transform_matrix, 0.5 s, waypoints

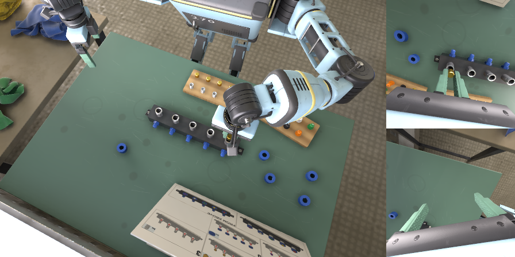R 421 -335 991, 0 0 -100, -93 -37 0, 110. L 557 174 952, -1 0 -100, -10 -100 0, 15. Base. Camera 819 156 1628, -34 -13 -93, -32 95 -1
right matrix: 0.366 -0.931 0.001 0.421 -0.931 -0.366 0.002 -0.335 -0.002 -0.002 -1.000 0.991; gripper: 0.110
left matrix: 0.995 -0.098 -0.006 0.557 -0.098 -0.995 0.001 0.174 -0.006 0.000 -1.000 0.952; gripper: 0.015
base: 0.000 0.000 0.000

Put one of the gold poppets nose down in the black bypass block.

right matrix: 0.366 -0.931 0.001 0.420 -0.931 -0.366 0.003 -0.335 -0.002 -0.002 -1.000 0.991
left matrix: 0.995 -0.098 -0.003 0.556 -0.098 -0.995 0.002 0.175 -0.003 -0.001 -1.000 0.940; gripper: 0.009
